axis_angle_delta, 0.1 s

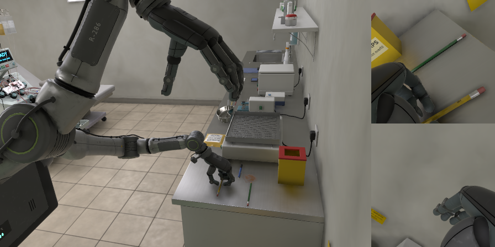R 709 22 1567, 0 0 -100, 100 0 0, 114, tips 18 -13 147, 25 124 148, 5 125 149, -15 125 145, -33 123 122. L 624 643 906, 0 0 -100, -100 -4 0, 6, tips 21 -38 127, 22 -72 129, 8 -52 88, -12 -48 79, -26 -46 71. Camera 854 -536 1747, -28 87 -40, 96 27 -7

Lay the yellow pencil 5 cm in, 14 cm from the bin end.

right position: 0.0 0.0 0.0; rotation: 0.77 -0.63 0.01 0.1
left position: 0.0 0.0 -0.1; rotation: -0.01 0.92 0.39 0.1; gripper: 0.3; thumb: 0.0 -0.3 0.1; index: 0.0 0.2 0.1; middle: -0.1 0.0 0.0; ring: 0.0 0.0 0.0; little: 0.0 0.0 0.0
